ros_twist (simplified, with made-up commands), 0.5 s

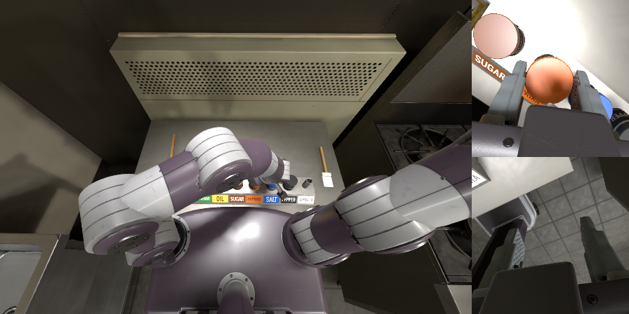R 166 -458 1070, 0 0 -100, -26 -97 0, 62. L 307 -83 999, 33 18 -93, 46 -89 -1, 49. Base. Head 0 60. Camera 7 -3 1682, 50 0 -87, 0 -100 0

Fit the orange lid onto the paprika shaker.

right_twist: {linear: {x: 0.000, y: 0.000, z: 0.000}, angular: {x: 0.00, y: 0.00, z: 0.00}}
right_gripper: {position: 0.062}
left_twist: {linear: {x: -0.001, y: -0.003, z: -0.020}, angular: {x: -0.02, y: 0.00, z: 0.00}}
left_gripper: {position: 0.040}
cmd_vel: {linear: {x: 0.000, y: 0.000}, angular: {z: 0.000}}
head: {pan: 0.00, tilt: 0.00}
